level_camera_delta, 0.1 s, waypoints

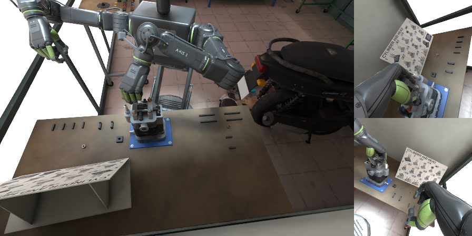R -402 403 526, 25 97 3, 12 0 -99, 15, tips 17 26 107, 17 68 108, 7 43 74, -10 40 66, -21 39 59. L -143 472 398, 0 100 -1, 53 1 85, 11, tips 15 -29 124, 16 -65 126, 6 -44 74, -10 -40 66, -21 -39 59. Base. Camera 1498, 3 83 55, 100 -3 0

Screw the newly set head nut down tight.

R501500500500500500501t500500500i500500500m500500499r500500500l499500500 L500501501500481500501t500500500i500500500m500500500l500500500 B500500500
